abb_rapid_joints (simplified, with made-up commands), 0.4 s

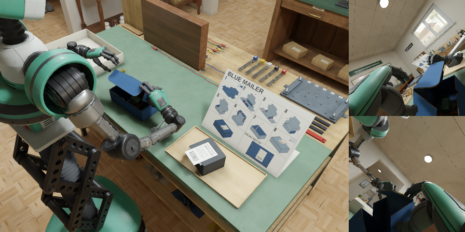R joints 12 22 -16 64 139 -85 -120, 416 -97 973, 22 93 -28, -6 30 95, 63, tips 15 9 124, 24 86 126, 6 87 125, -10 41 66, -21 39 60. L joints -2 45 -15 101 132 -47 -95, 423 141 1011, 33 -67 -66, -26 61 -75, 60, tips 15 -10 124, 24 -85 125, 6 -85 126, -10 -40 66, -21 -39 59. Torso joints 400. Base. Camera -266 -876 1847, 53 47 -71, 66 -75 0
T_ROB_R: MoveAbsJ [11.6,21.8,-16.0,64.2,138.7,-85.3,-119.6], v10, fine, tool0;
T_ROB_R: g_MoveTo 62.8;
T_ROB_R: Set_thumb [14.6,8.6,124.4];
T_ROB_R: Set_index [23.9,85.9,125.6];
T_ROB_R: Set_middle [6.1,86.9,125.3];
T_ROB_R: Set_ring [-9.8,40.5,65.7];
T_ROB_R: Set_little [-21.1,39.4,59.6];
T_ROB_L: MoveAbsJ [-2.3,45.4,-14.7,100.8,132.0,-46.8,-95.2], v10, fine, tool0;
T_ROB_L: g_MoveTo 59.5;
T_ROB_L: Set_thumb [15.0,-10.1,124.3];
T_ROB_L: Set_index [23.8,-84.6,125.3];
T_ROB_L: Set_middle [6.3,-84.6,125.6];
T_ROB_L: Set_ring [-9.8,-40.3,65.7];
T_ROB_L: Set_little [-21.4,-39.5,59.4];
Set_torso [400.0];
Set_base [0.0,0.0,0.0];

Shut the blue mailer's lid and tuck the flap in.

T_ROB_R: MoveAbsJ [11.7,21.8,-16.0,64.0,138.7,-85.3,-119.6], v10, fine, tool0;
T_ROB_R: g_MoveTo 63.1;
T_ROB_R: Set_thumb [15.0,8.2,124.6];
T_ROB_R: Set_middle [6.1,85.9,125.2];
T_ROB_R: Set_ring [-9.9,40.5,64.9];
T_ROB_R: Set_little [-20.8,39.5,59.7];
T_ROB_L: MoveAbsJ [10.2,67.0,-34.4,117.3,107.1,-19.0,-51.9], v300, fine, tool0;
T_ROB_L: g_MoveTo 63.6;
T_ROB_L: Set_thumb [15.0,-7.8,124.2];
T_ROB_L: Set_index [23.7,-86.5,125.2];
T_ROB_L: Set_middle [6.3,-86.8,125.5];
T_ROB_L: Set_ring [-9.8,-40.3,64.9];
T_ROB_L: Set_little [-21.2,-39.5,59.5];
Set_base [-0.1,0.1,0.0];
